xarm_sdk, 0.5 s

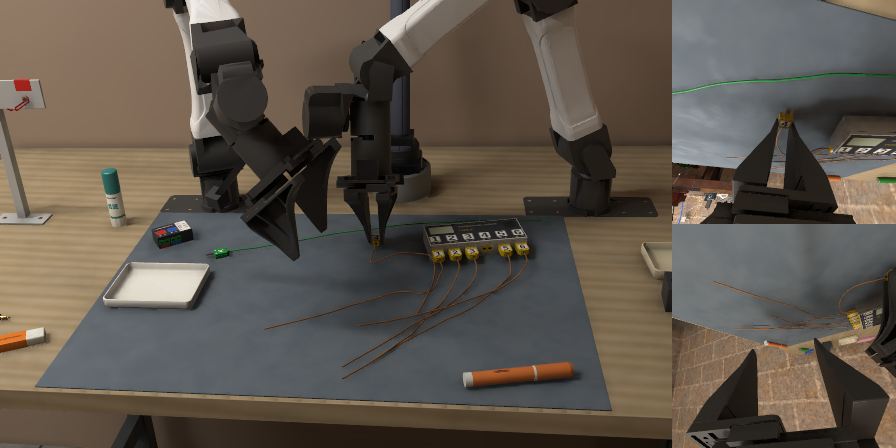R 360 -98 101, 20 65 -74, -95 30 0, 75. L 201 -25 19, 39 2 -92, 1 100 2, 15. Camera 1244 88 585, -88 -14 -46, -13 99 -6
right.set_servo_cartesian([360.3, -98.0, 100.7, 179.6, 42.6, -107.8])
right.set_gripper_position(846)
left.set_servo_cartesian([201.2, -25.0, 18.8, 178.5, 22.6, 178.6])
left.set_gripper_position(167)

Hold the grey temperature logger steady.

right.set_servo_cartesian([357.0, -98.0, 100.8, 180.1, 43.1, -106.0])
left.set_servo_cartesian([238.1, 58.8, 54.0, 179.3, 23.3, 185.4])
left.set_gripper_position(53)
